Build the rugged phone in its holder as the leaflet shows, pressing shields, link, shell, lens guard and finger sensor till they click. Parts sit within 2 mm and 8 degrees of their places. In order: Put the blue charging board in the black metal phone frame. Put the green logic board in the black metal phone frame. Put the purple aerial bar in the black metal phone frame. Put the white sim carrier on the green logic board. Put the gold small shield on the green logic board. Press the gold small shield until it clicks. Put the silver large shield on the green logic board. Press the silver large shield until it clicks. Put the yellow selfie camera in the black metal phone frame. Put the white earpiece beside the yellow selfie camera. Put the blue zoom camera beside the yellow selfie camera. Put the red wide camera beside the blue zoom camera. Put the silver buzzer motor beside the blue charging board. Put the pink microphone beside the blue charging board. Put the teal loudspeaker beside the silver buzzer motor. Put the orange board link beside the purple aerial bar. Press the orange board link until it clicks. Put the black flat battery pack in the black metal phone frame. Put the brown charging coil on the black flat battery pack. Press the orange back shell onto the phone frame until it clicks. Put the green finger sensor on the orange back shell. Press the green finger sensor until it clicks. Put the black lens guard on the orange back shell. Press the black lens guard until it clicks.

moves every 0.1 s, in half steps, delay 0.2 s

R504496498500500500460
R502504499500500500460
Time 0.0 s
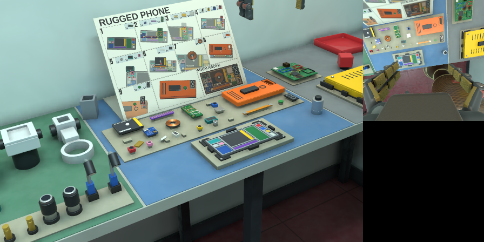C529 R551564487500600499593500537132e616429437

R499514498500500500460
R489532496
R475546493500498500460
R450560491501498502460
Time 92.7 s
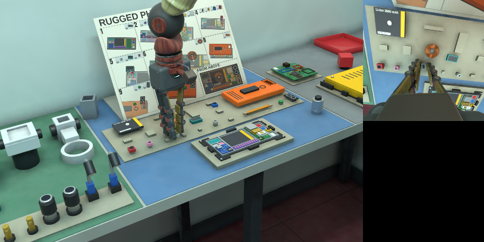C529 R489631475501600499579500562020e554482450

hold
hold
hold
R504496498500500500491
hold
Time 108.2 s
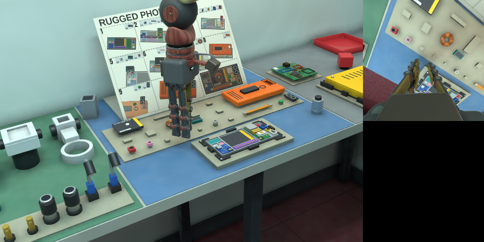C529 R489624462499600496554504584024e555477443

R408500479504552498500
R429502483503542501500
R453502488501528502500
R475502493501518502500
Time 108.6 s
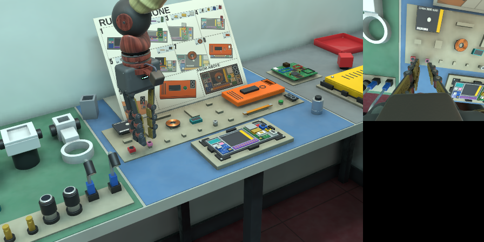C529 R468625458501600499583500556024e547489438

R492500497
hold
hold
hold
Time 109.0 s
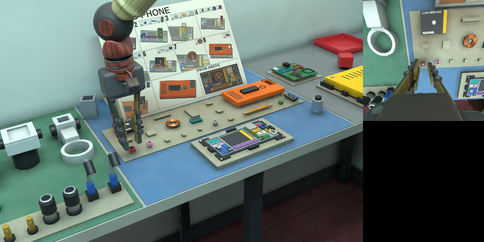C529 R463626457501600499588499547024e545492438

R502504499
R502510499
R504514498500498500500
R504510498
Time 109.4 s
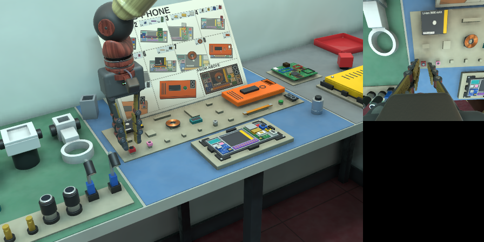C529 R462626457500600499588500547024e544493438

R504504498
R502502499
R502498499
hold
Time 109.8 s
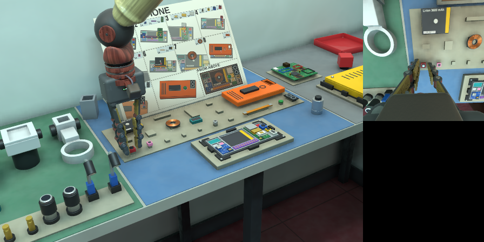C529 R463629457501600499588500548024e544494438

hold
hold
R504496498500500500491
hold
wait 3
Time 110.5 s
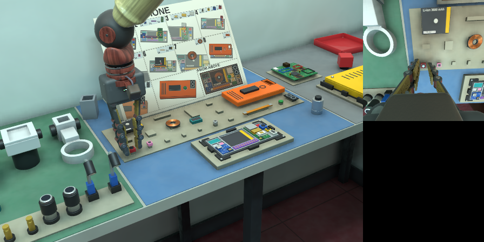C529 R463629456501600499588500548024e544494438

hold
hold
hold
R504486500
R509478500
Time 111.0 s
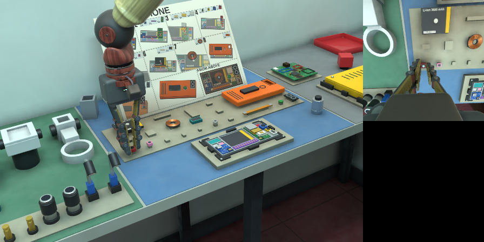C529 R463629456501600499588500548016e544494438

R527470506
R550470511499500503500
R578474518497500503500
R596480524496500502500
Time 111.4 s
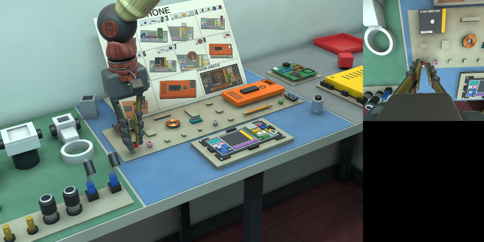C529 R467625458500600499588500548016e547488439

R610488526496500502500
R612490527495500502500
R617492528495500502500
R615494528496500502500
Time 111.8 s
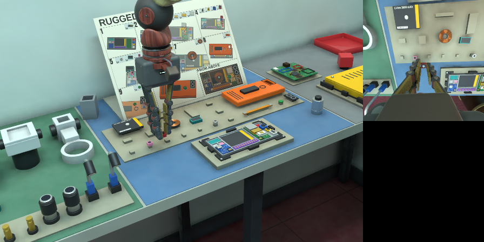C529 R487623463497600496588504548016e557475443

R617496528496500502500
R615496528496500502500
R616496530496500502500
R615498528496500502500
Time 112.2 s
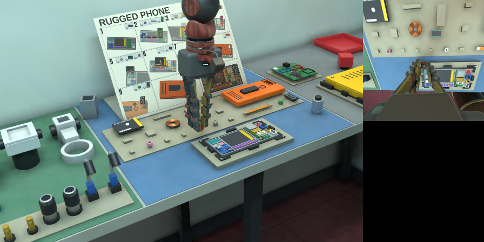C529 R510622469495600493588508547016e568466449

R612500527496500502500
R607504525496500502500
R592506521
R573508516498500501500
